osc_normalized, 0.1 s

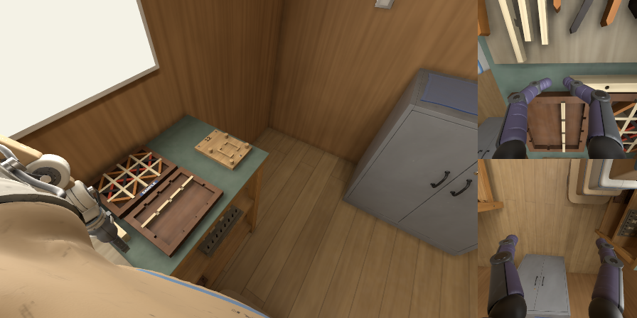R 263 -374 343, 0 0 -100, 0 100 0, 126, tips 0 -74 146, 0 74 147. L 89 453 62, -1 -2 -100, 4 100 -3, 18, tips 0 17 146, 0 -17 146. Base. Head 31 49. Camera 80 41 692, 56 34 -75, 52 -85 0

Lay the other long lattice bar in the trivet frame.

[0.000, 0.000, 0.000, 0.000, 0.000, 0.000, -1.00, 0.000, 0.000, 0.000, 0.000, 0.000, 0.000, -0.150, -0.004, -0.008, 0.004, -0.003, -0.008, 0.72, 0.000, 0.000, 0.000, 0.000, 0.000, 0.000, 0.000, 0.000, 0.000, 0.000, 0.000]
